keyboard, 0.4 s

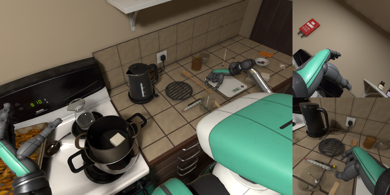R 313 696 748, -43 87 -26, -52 0 85, 27, tips 15 17 125, 15 76 126, 6 44 74, -10 40 66, -21 39 60. L -310 297 259, 19 -17 97, 90 43 -10, 96, tips 15 12 123, 21 -106 124, 4 -106 125, -13 -107 122, -28 -104 102. Camera 794, -7 71 70, 100 10 0

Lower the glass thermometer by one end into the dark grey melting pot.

R> d1 f23 w4
